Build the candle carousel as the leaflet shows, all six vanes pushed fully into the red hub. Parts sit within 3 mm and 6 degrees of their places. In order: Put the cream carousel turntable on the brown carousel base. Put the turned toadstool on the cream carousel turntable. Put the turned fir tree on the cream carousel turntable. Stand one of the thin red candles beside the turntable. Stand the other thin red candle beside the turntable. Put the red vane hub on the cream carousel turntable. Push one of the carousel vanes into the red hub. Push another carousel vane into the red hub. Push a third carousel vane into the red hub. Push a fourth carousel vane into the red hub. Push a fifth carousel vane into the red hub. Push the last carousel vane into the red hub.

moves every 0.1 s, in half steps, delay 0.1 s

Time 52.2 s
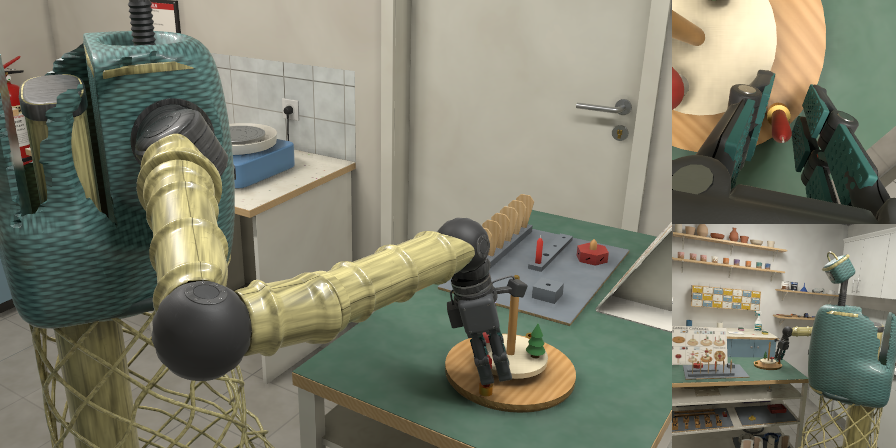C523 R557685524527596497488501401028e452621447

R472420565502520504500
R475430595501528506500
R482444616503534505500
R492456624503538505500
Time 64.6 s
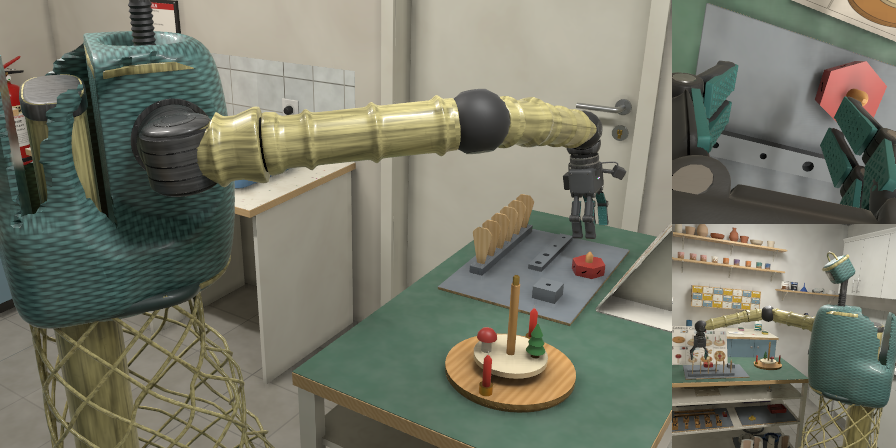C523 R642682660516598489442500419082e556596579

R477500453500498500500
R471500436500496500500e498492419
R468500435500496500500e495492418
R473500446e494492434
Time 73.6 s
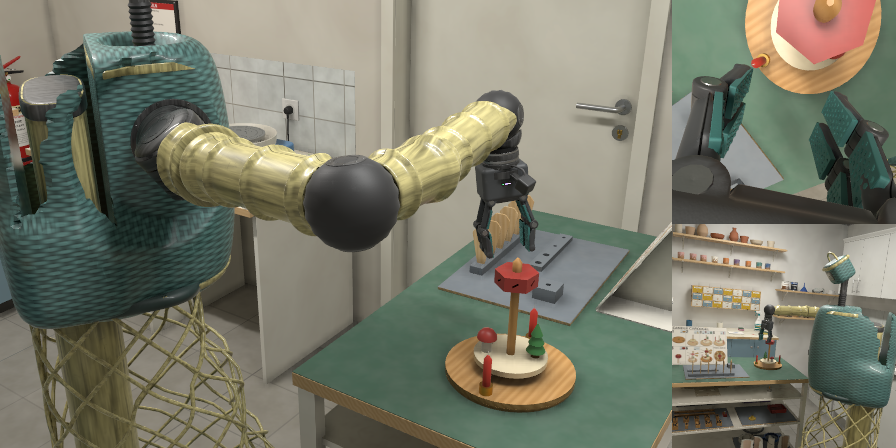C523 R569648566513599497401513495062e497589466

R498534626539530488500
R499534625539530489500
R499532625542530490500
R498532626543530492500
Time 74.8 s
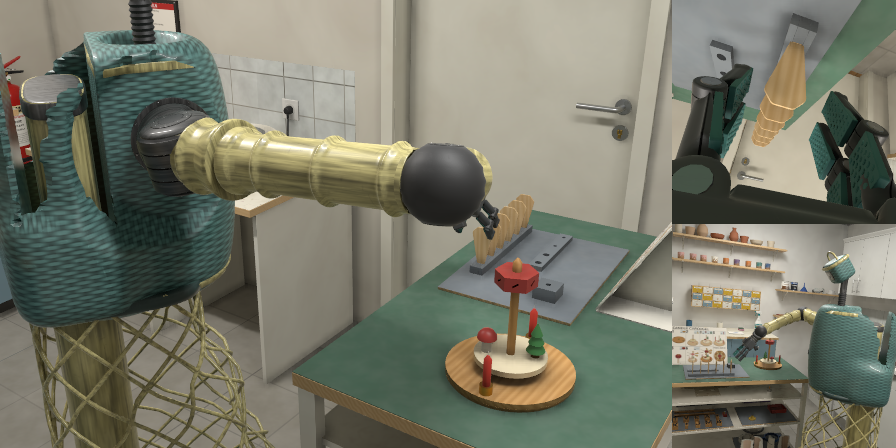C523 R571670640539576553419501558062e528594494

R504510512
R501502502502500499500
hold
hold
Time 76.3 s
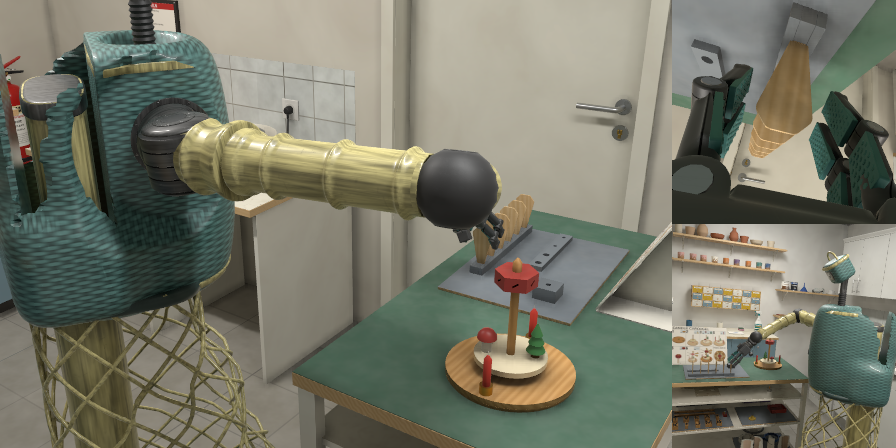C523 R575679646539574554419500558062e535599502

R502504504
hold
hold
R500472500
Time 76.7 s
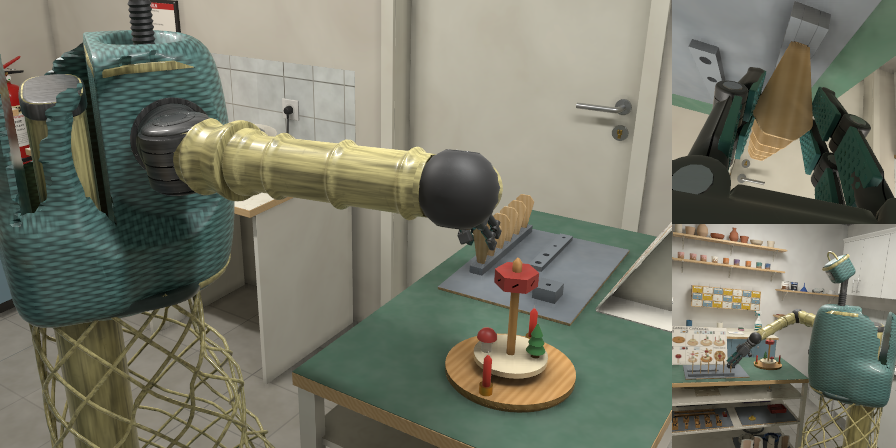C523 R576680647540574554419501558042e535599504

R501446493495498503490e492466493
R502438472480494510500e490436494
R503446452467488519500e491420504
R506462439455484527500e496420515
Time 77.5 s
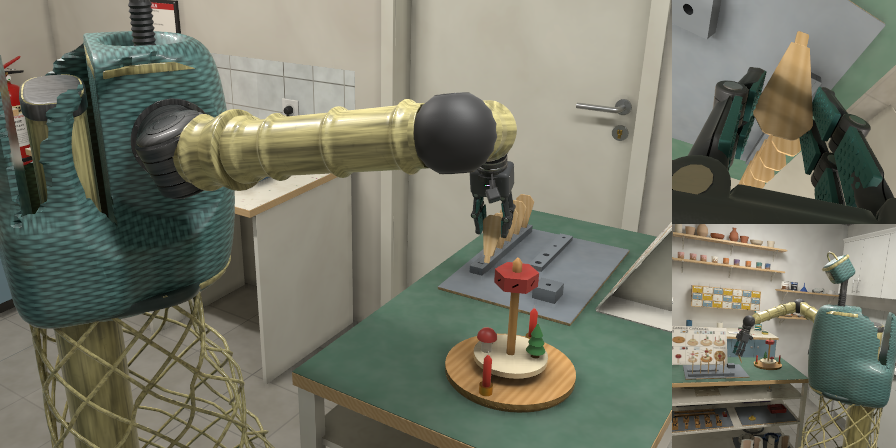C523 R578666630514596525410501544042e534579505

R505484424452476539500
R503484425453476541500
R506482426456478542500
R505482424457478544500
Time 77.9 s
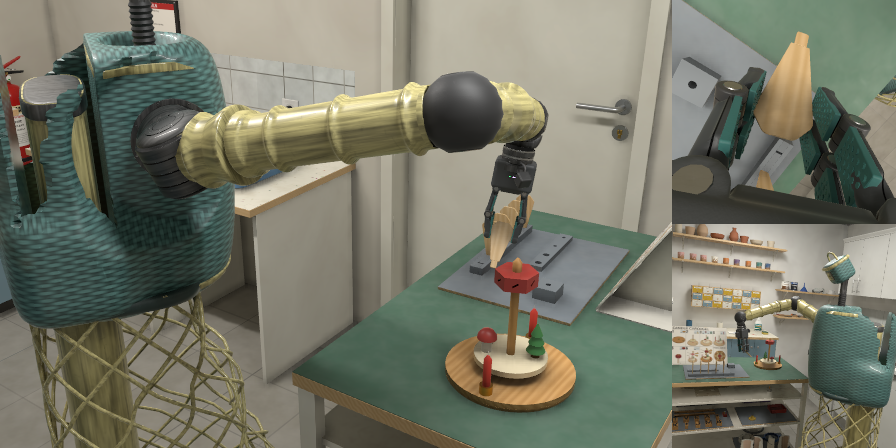C523 R579662611481597487405485528042e537574514

R505484424458478545500
R504484422459478547500e524474571
R505484420461480548500e517446583
R501482417465482546500e511436586
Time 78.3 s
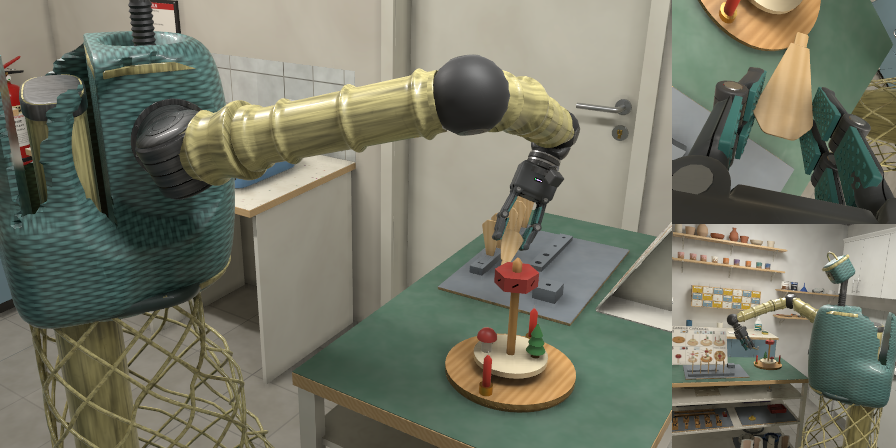C523 R580659594456579457410461521042e542571525

R497482417469486542500e505440578
R495486427480490528500e497450553
R494492443489494514500e493462526
R493496468e494478510
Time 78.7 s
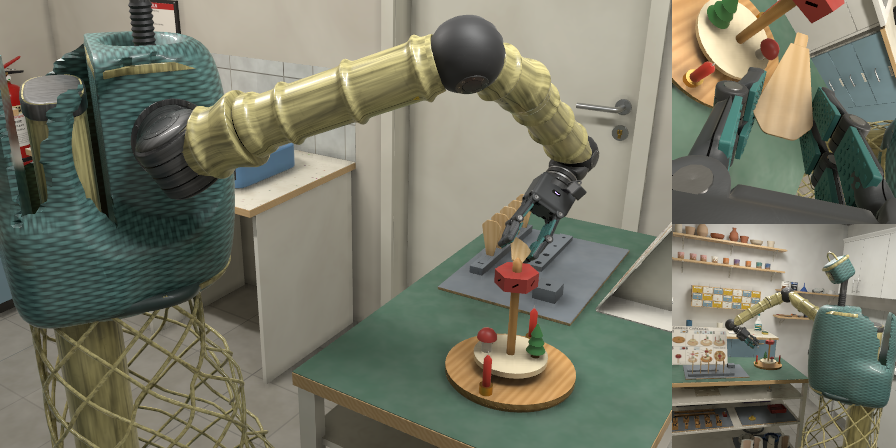C523 R580656578443557441421444523042e542559540

hold
R498498501498500501500
hold
R499500498
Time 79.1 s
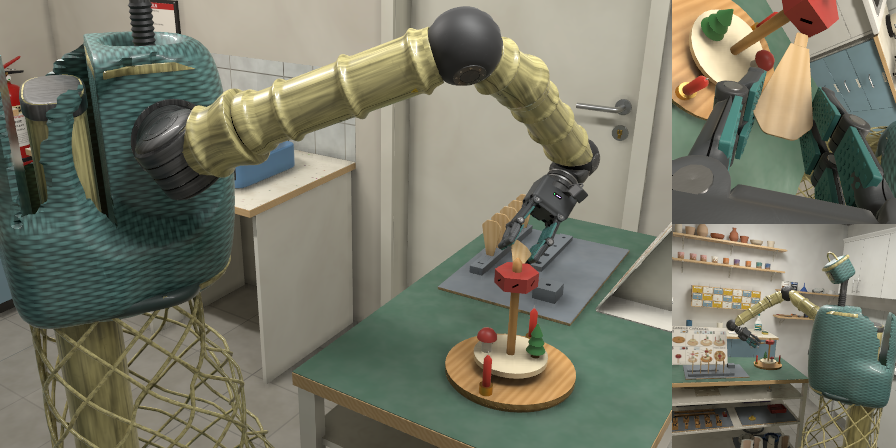C523 R579656576442555439421443523042e542556541

R496496491497494499500e496486506
R491494487495490498500e493474512
R492494488e492474515
R494496492e494480514
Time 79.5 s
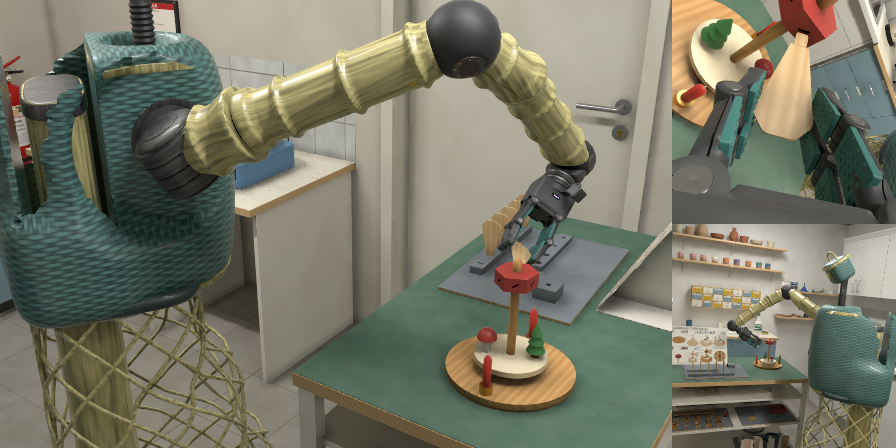C523 R578655573445554436420444521042e541553542

R498498492e495482513
R498498492e495482513
R496500493e496484515
R496498496e496484515
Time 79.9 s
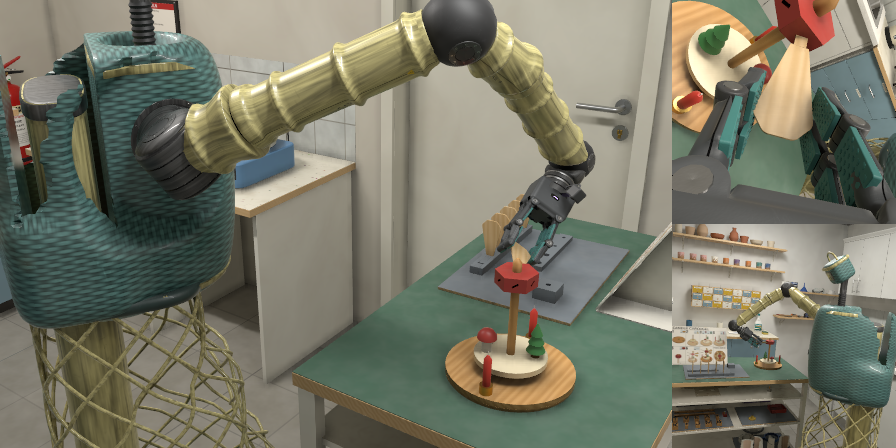C523 R578655571445554436420444521042e540549545

R498498496e498490510
hold
hold
hold
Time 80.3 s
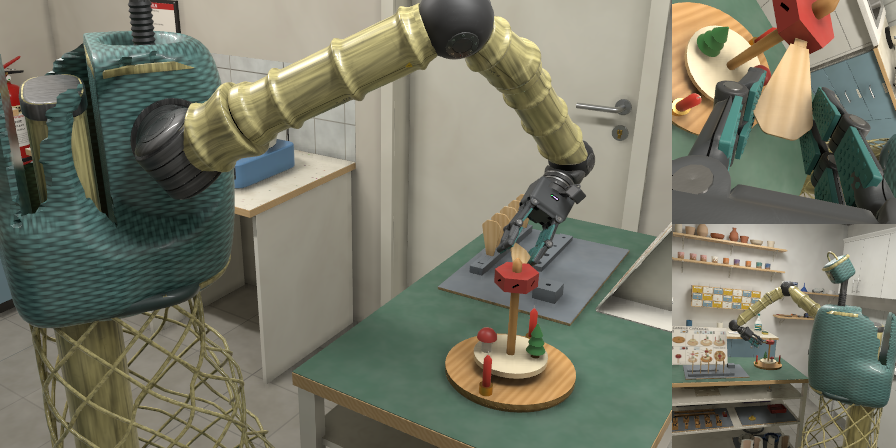C523 R578655571445554436420444521042e539547547

hold
hold
R496498502
hold
hold
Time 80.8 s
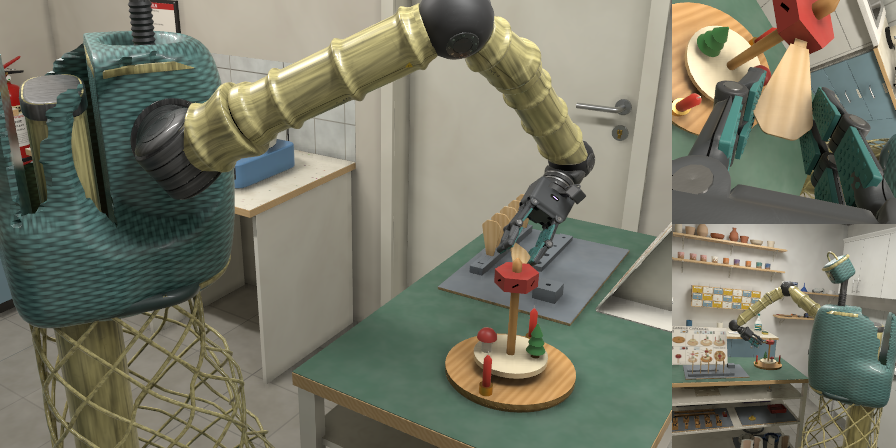C523 R578655571445554436420444521042e539547547

hold
R494498492503496501500e491482509
R487496482503490501500e484466517
R479494488502480499500e482464513
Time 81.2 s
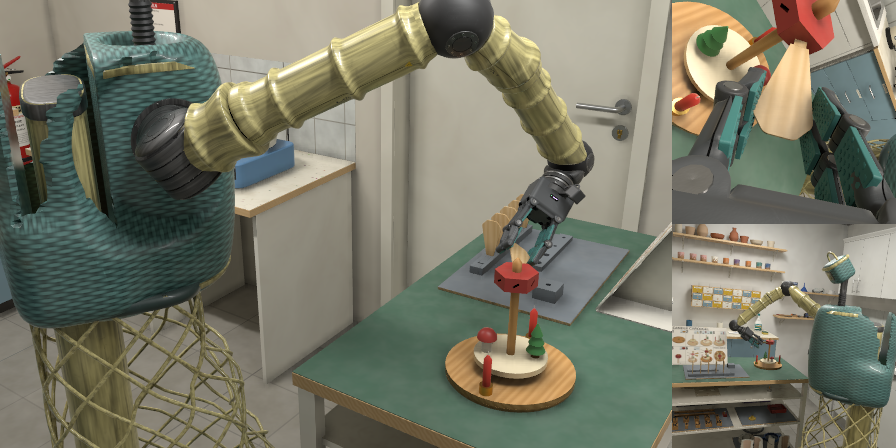C523 R577655570446554436420443520042e538546548

R470496499502470499500e483468506
R464498504500462500500
R461500502500456500500
R457500499500452500500
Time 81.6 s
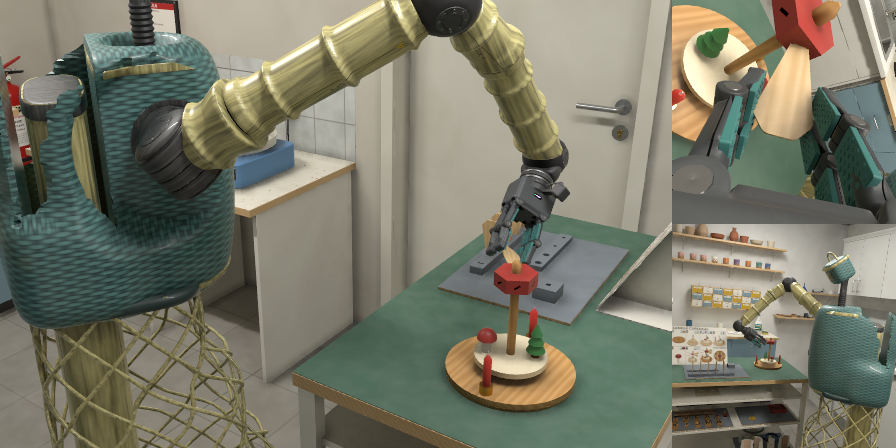C523 R571654569460555426418443502042e534538550

R455498495500452500500
R458500492500452500500
R460500486498452501500
R461502484498452501500
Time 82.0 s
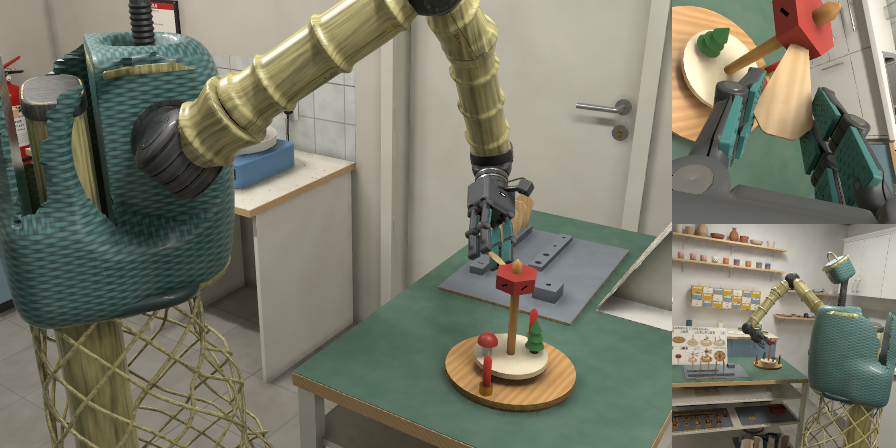C523 R562654568490555417422444472042e529530549

R462502481497454499500
R464502477497456499500
R471502477497460499500
R478500482497468499500
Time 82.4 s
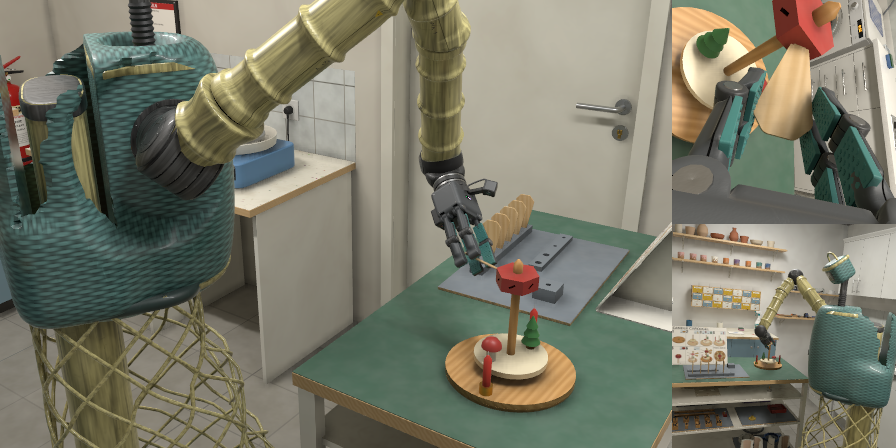C523 R554655564520553418436443448042e524524547

R487500487497478499500
R498500496498496501500
R505500506500510500520
R506502508500512500500
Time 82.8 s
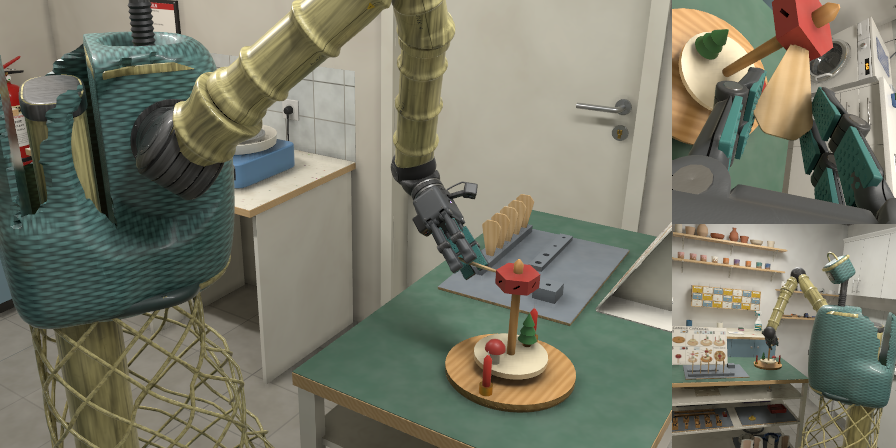C523 R551655561534552421445443439042e521522545

hold
hold
hold
R500498500
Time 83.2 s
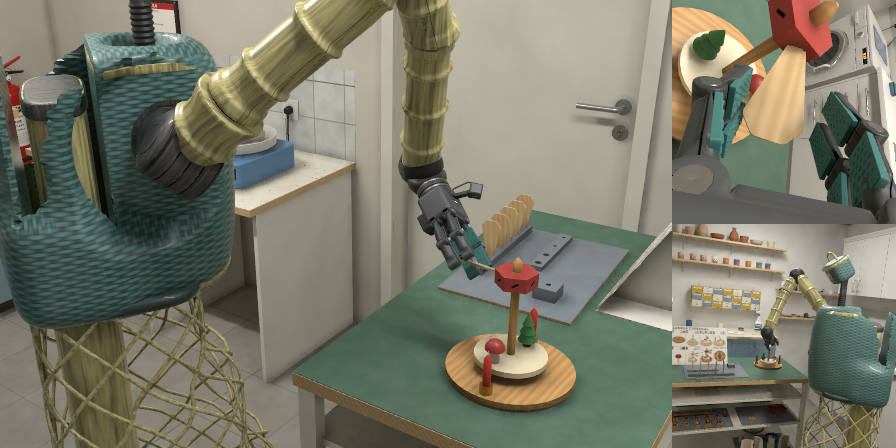C523 R552655562529552420442443442062e522522546

hold
hold
hold
R495488531506502495500
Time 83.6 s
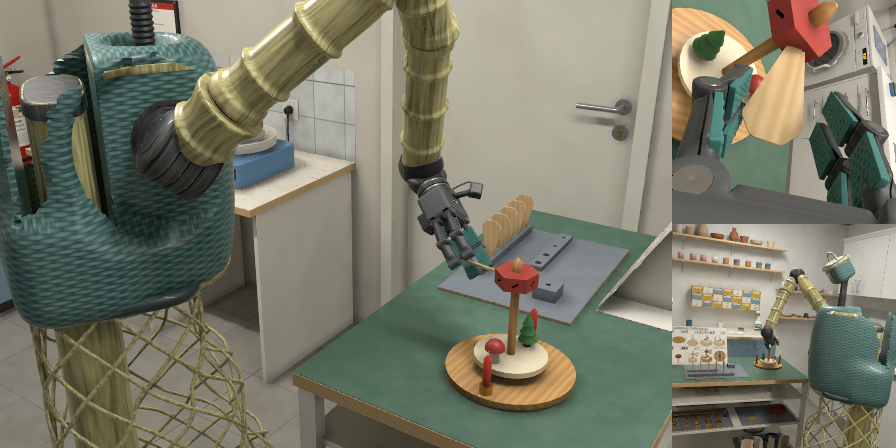C523 R552655562529552420442443442062e522522546

R493480562514504488500
R499484579529510481500e492494488
R509496581541516475500e494504465
R518508572548518474500e498512454
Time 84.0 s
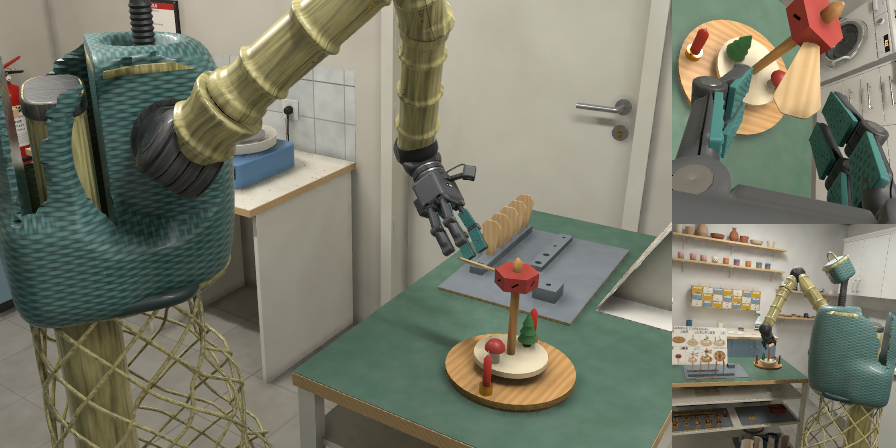C523 R552652575531561427434459438062e521521547

R521514565549520473500
R523514564550522475500
R522514567551524477500
R521516565552526479500
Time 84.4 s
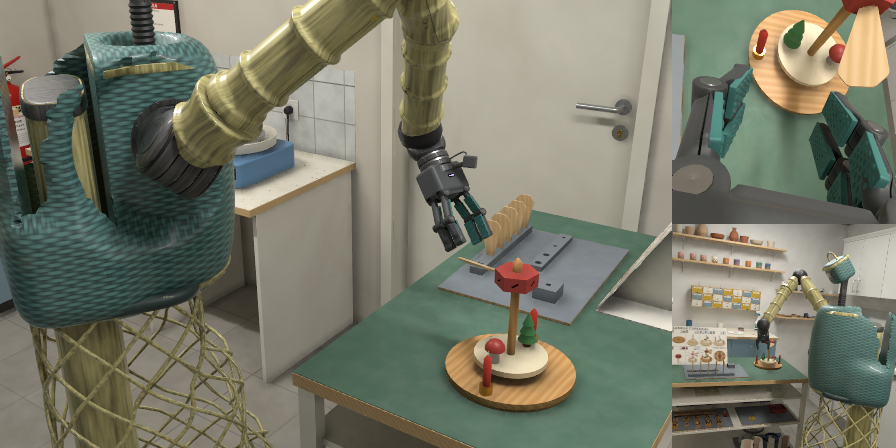C523 R556655589534577447420495441062e521524538

R523516564553526481500
R525516564554526482500
R523514564554528487500
R521514565553528489500
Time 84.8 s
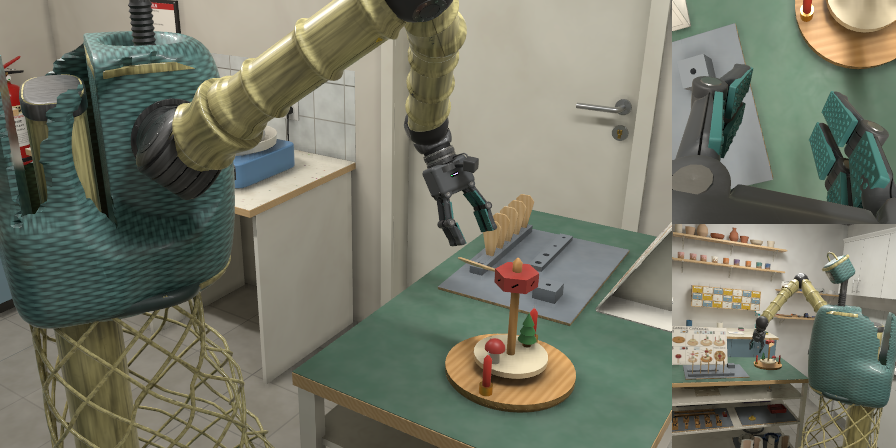C523 R561658603537588471411525462062e522530529

R523514564554530491500e514554451
R523514564555530493500e514560451
R523514564555530495500e514562455
R521514565555528498500e514564457
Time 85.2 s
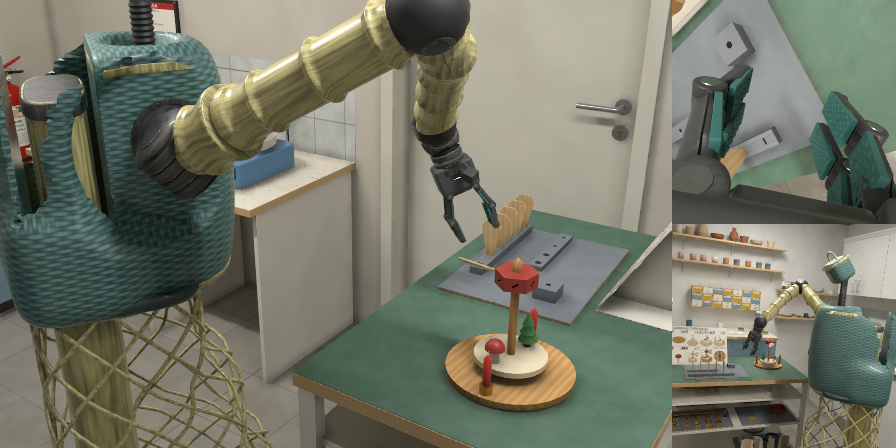C523 R566661617539592497408539495062e525541520

R521514565554528500500
R523514564554528505500
R524514566555530506500
R524514566555528508500
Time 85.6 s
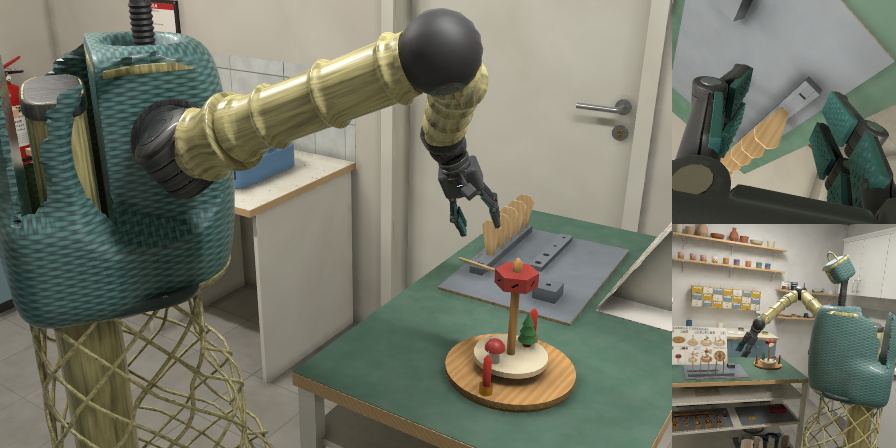C523 R570664631540589523410532529062e529553514

R524518566554526509500
R527522567550524511500
R527526565546520511500
R526530552533514508500
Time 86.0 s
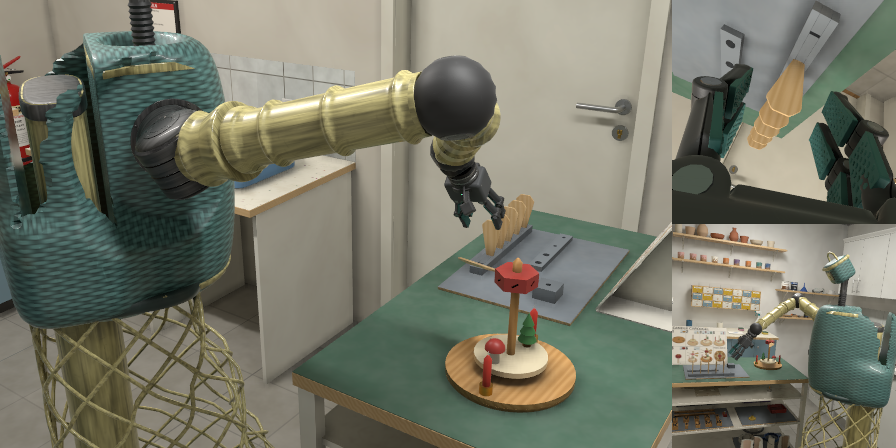C523 R576668645540579546416510554062e534569511

R520530535520508504500
R510518520510502502500
hold
hold
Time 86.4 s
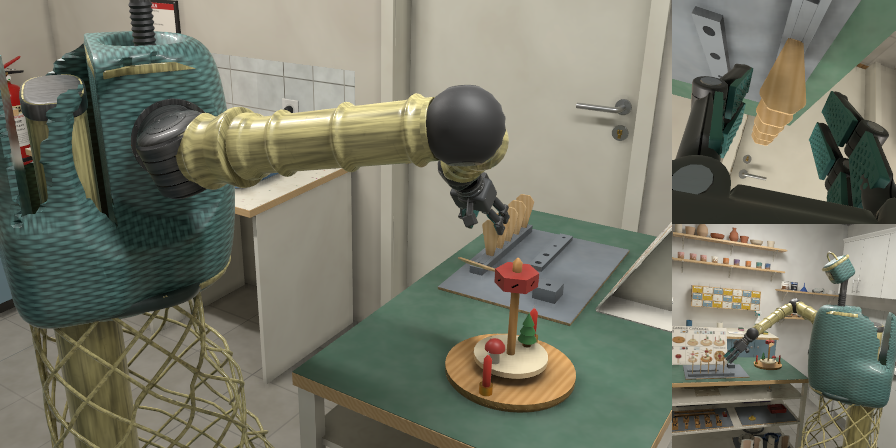C523 R579673652539575554419500558062e538579513

hold
hold
hold
R500500500
R502500499
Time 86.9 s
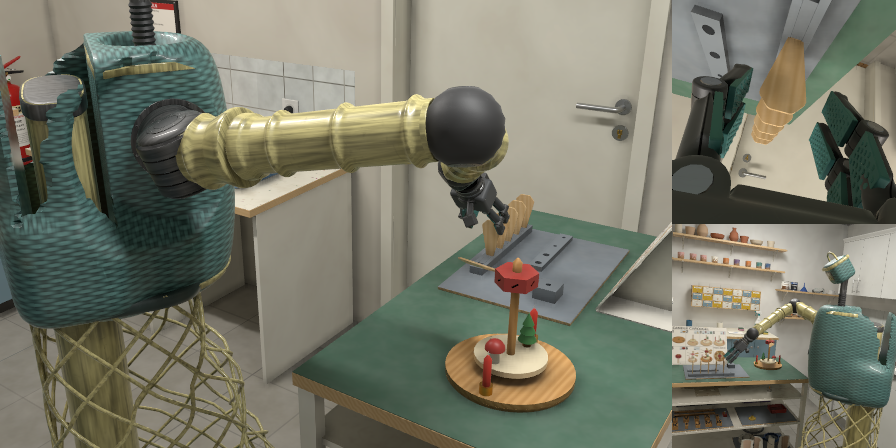C523 R579673652539574554419500558062e538579513

hold
hold
hold
R505512511
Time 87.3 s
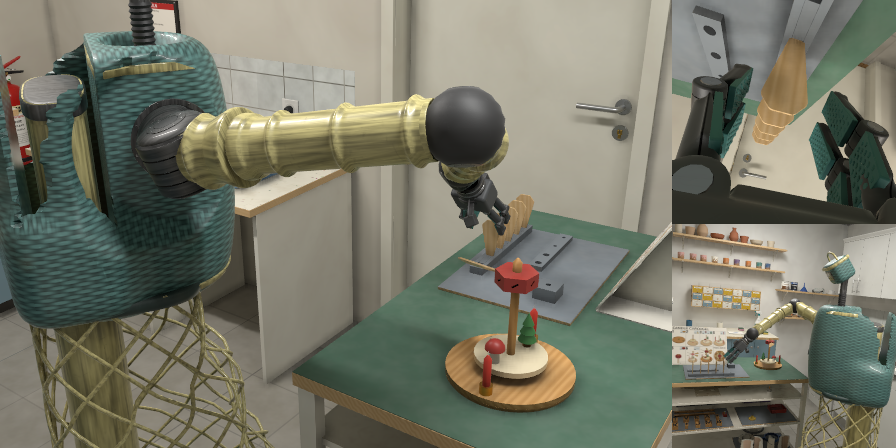C523 R579673652539574554419500558062e538579513

R512524521
R514530524
R513526522
R510520515
